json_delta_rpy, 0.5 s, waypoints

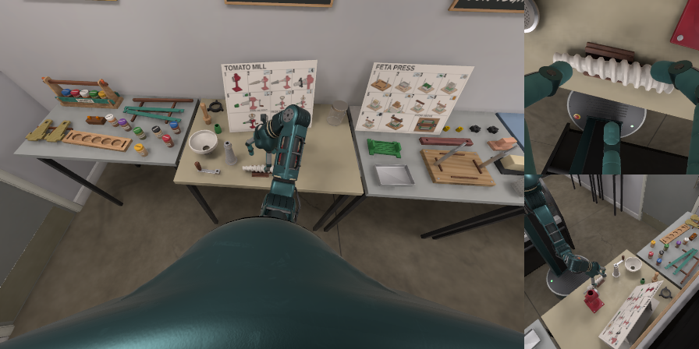R 539 -19 100, 0 10 -100, -37 -92 -9, 85, tips 0 -51 153, 44 25 153, -44 25 153. Base. Camera 97 -1 721, 51 -1 -86, -2 -100 0

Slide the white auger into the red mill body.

{"arm": {"position": {"x": -1.4, "y": 26.8, "z": -64.9}, "rotation": {"roll": 0.0, "pitch": -0.3, "yaw": 0.5}, "grip": 0.58, "thumb": {"thumb_x": 0.0, "thumb_y": 0.2, "thumb_z": 0.2}, "index": {"index_x": 0.5, "index_y": -0.1, "index_z": 0.0}, "middle": {"middle_x": -0.5, "middle_y": -0.1, "middle_z": 0.0}}}
